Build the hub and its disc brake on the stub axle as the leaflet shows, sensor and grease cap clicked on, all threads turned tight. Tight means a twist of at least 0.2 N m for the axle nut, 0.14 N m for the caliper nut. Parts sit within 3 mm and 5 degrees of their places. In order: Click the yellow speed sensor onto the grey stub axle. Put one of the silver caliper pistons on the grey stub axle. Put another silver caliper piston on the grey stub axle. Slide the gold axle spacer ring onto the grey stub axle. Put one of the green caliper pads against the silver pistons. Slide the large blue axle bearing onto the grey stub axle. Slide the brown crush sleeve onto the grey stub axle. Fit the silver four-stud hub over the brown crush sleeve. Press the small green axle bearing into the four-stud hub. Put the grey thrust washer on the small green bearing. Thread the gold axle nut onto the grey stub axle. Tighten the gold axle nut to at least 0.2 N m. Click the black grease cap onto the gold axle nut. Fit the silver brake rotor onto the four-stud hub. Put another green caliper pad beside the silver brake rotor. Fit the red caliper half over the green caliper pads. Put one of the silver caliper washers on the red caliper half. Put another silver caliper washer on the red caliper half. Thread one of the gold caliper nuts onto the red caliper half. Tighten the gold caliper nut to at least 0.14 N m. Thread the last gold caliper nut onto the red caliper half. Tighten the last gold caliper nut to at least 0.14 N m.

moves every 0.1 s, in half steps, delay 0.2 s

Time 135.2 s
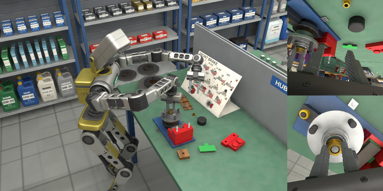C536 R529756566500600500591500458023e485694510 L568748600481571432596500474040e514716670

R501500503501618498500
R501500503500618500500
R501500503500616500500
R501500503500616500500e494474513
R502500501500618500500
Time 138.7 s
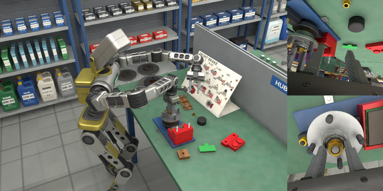C536 R529756566500600500550500413034e484690511 L568748600481571432596500474040e514716670

R500500500500382500500e503514495
R500500500500384500500
R500500500500384500500
R500500500500382500500
R500500500500382500500e502510496
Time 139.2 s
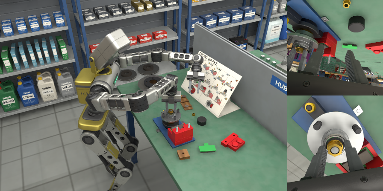C536 R529756566500600500600500504034e486695509 L568748600481571432596500474040e514716670

R500500500500384500500
R500500500500384500500
R500500500500382500500
R500500500500382500500
R500500500500390500466e502506501
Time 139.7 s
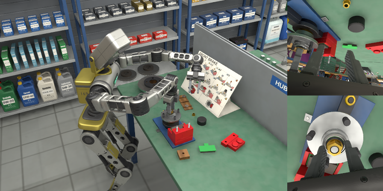C536 R529756566500600500543500590034e486699508 L568748600481571432596500474040e514716670

R500502500500432500500
R499500502500476500500
R499500502500496500500
R499500502500508500500
R499500502500548500500
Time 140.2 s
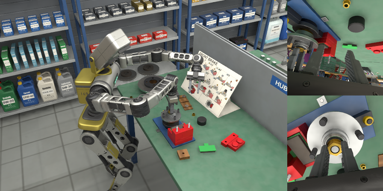C536 R529756566500600500481500598023e487701508 L568748600481571432596500474040e514716670

R499500502500592500500
R499500502500614500500
R499500502500618500500e496484503
R499500502500618500500
R499500502500618500500
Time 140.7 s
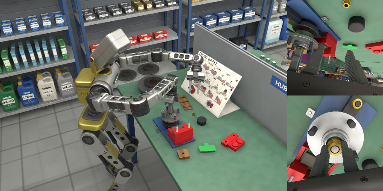C536 R529756566500600500546500589023e486700508 L568748600481571432596500474040e514716670

R501500503500618500500
R501500503500618500500e497482505
R501500503500618500500
R501500503500618500500
R501500503500616500500
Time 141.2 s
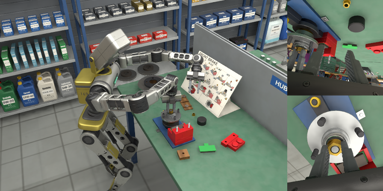C536 R529756566500600500600500500023e486696509 L568748600481571432596500474040e514716670

R501500503500616500500e496478507
R501500503500618500500
R501500503500618500500
R501500503500618500500
R501500503500618500500e495478511
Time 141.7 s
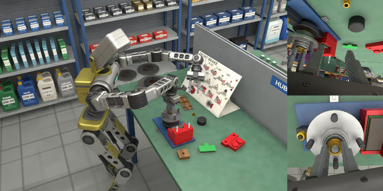C536 R529756566500600500546500411023e485691510 L568748600481571432596500474040e514716670

R501500503500618500500
R502500501500618500500
R502500501500616500500
R502500501500616500500e495474515
R502500501500618500500
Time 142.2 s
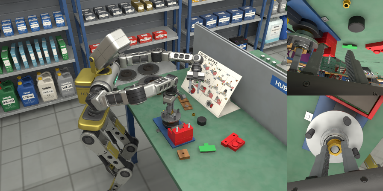C536 R529756566500600500442500418023e483686513 L568748600481571432596500474040e514716670

R502500501500618500500
R502500501500618500500
R502500501500610500500
R502500501500568500500
R500500500500524500500
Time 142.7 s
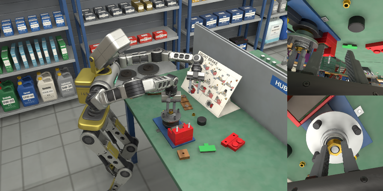C536 R529756566500600500401500513023e482679517 L568748600481571432596500474040e514716670

hold
R500500500500500500500
R500500500500500500511
hold
hold
hold
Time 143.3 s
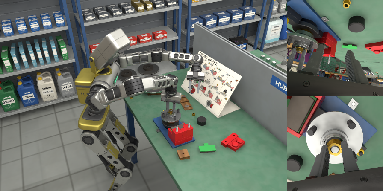C536 R529756566500600500405500533029e481678518 L568748600481571432596500474040e514716670

R500500500500492500500
R500500500500452500500
R500500500500408500500
R500500500500388500500e506520487
R500500500500384500500
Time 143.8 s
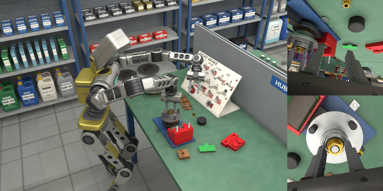C536 R529756566500600500402500518034e482679517 L568748600481571432596500474040e514716670

R500500500500382500500
R500502500500382500500
R500500500500382500500
R500500500500382500500
R500500500501384498500e504516493
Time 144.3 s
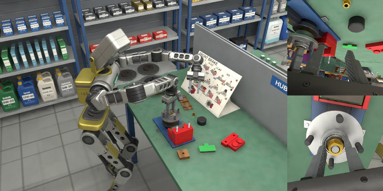C536 R529757566500600500437500422034e483685513 L568748600481571432596500474040e514716670

R500500500501384498500
R500500500500382500500
R500502500500382500500
R500500500500384500500
R500500500500384500500e504512497
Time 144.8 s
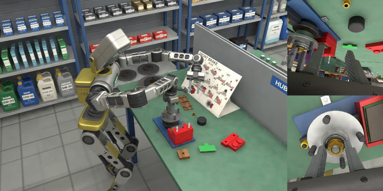C536 R529756566500600500540500408034e485691511 L568748600481571432596500474040e514716670

R500500500500384500500
R500500500500382500500
R500500500500382500500
R500500500500384500500
R500500500500384500500e501506498
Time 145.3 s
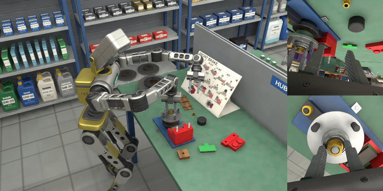C536 R529756566500600500600500493034e486695509 L568748600481571432596500474040e514716670

R500500500500382500500
R500500500500382500500
R500502500500382500500
R500500500500384500500
R500500500500392500466
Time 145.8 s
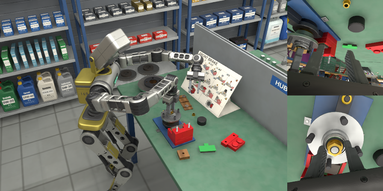C536 R529756566500600500552500585034e486699508 L568748600481571432596500474040e514716670

R500500500500432500500
R500500500500474500500
hold
R501500503500508500500e499492502
R501500503501550498500e497486501
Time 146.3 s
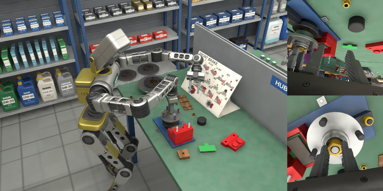C536 R529757566500600500481500598023e487702508 L568748600481571432596500474040e514716670

R501500503501594498500
R501500503500614500500
R501500503500618500500
R501500503501620498500e496484503
R501500503501620498500
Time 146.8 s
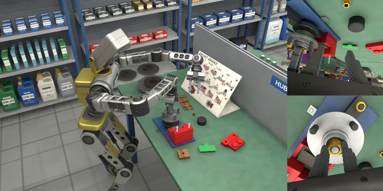C536 R529757566500600500536500593023e487700508 L568748600481571432596500474040e514716670

R501500503500618500500
R501500503501618498500
R501500503501618498500e496480504
R501500503501618498500
R501500503501618498500
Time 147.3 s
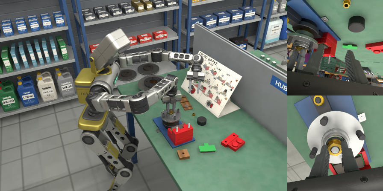C536 R529757566500600500599500510023e486697509 L568748600481571432596500474040e514716670

R501500503501620498500
R501500503501620498500e495478506
R501500503500618500500
R501500503500618500500
R501500503501618498500
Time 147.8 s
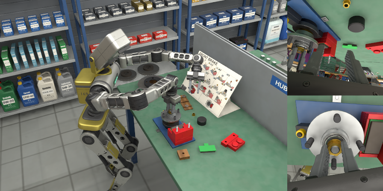C536 R529757566500600500563500422023e485692510 L568748600481571432596500474040e514716670

R501500503500618500500e495476511
R501500503500618500500
R501500503500618500500
R501500503500612500500
R501500503500572500500
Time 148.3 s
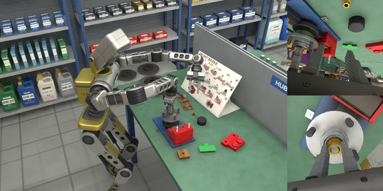C536 R529757566500600500450500413023e484686513 L568748600481571432596500474040e514716670

R502500501500530500500
hold
hold
R503498499501502498510
R503498499501502498508
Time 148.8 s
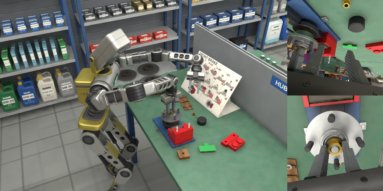C536 R529757566500600500413500450026e483684514 L568748600481571432596500474040e514716670

hold
hold
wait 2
R500496500
R500474496
R498452486
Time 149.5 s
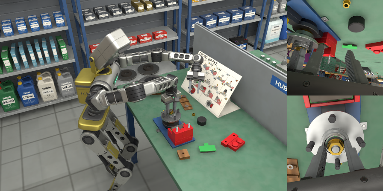C536 R530757566500600500413500451034e483683514 L568748600481571432596500474040e514716670

R498450450
R497462411500500500540
R495480388499502502540e451502438
R496494382499502502540e450508439
R497502380
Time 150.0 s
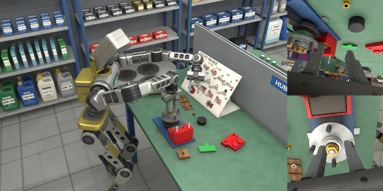C536 R529747556501600500413501451040e477681507 L568748600481571432596500474040e514716670

R495506379
R497508380
R496512382
R496520382498502499500e463542457
R496526382
